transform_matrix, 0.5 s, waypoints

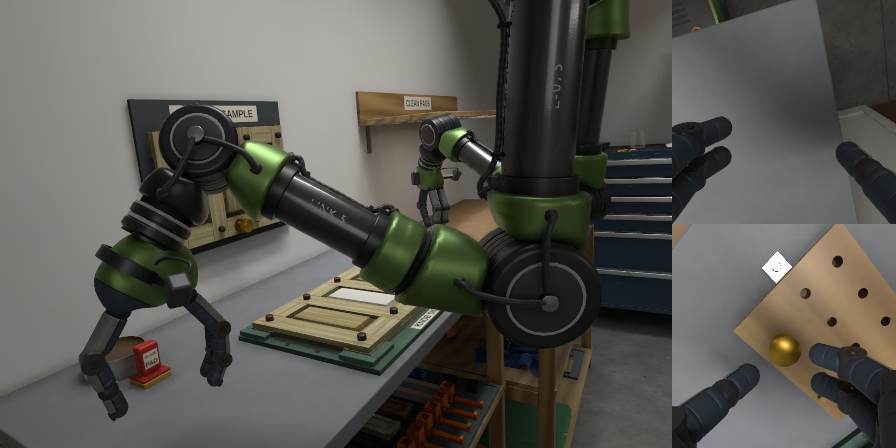R 442 -389 80, -4 4 -100, -77 64 6, 35, tips 0 -26 145, 12 26 147, -12 26 147. L 390 439 92, 0 0 -100, 36 93 1, 74, tips 0 46 146, 12 -45 147, -12 -45 146. Base. Camera 3 678 320, 56 -81 -19, -83 -55 -9
right matrix: -0.640 -0.767 -0.042 0.442 -0.769 0.639 0.040 -0.389 -0.004 0.058 -0.998 0.080; gripper: 0.035; thumb: 0.000 -0.026 0.145; index: 0.012 0.026 0.147; middle: -0.012 0.026 0.147
left matrix: -0.934 0.358 0.003 0.390 0.358 0.934 0.005 0.439 -0.001 0.005 -1.000 0.092; gripper: 0.074; thumb: 0.000 0.046 0.146; index: 0.012 -0.045 0.147; middle: -0.012 -0.045 0.146
base: 0.000 0.000 0.000

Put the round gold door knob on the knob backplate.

right matrix: -0.646 -0.762 -0.042 0.441 -0.763 0.646 0.029 -0.390 0.005 0.051 -0.999 0.039; gripper: 0.040; thumb: 0.000 -0.029 0.146; index: 0.012 0.028 0.146; middle: -0.012 0.028 0.147
left matrix: -0.934 0.358 0.002 0.390 0.358 0.934 0.005 0.439 0.000 0.005 -1.000 0.092; middle: -0.012 -0.045 0.147
